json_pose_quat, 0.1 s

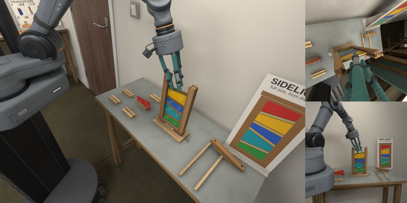R 562 308 254, 38 -7 -92, 93 6 37, 29. Base. Camera 627 -220 591, -23 74 -63, 94 34 7
{"arm": {"position": [0.562, 0.308, 0.254], "rotation": [0.163, 0.677, 0.710, 0.107], "gripper": 0.029}, "base": [0.000, 0.000, 0.000]}

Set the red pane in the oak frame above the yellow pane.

{"arm": {"position": [0.562, 0.309, 0.256], "rotation": [0.162, 0.677, 0.710, 0.106]}}
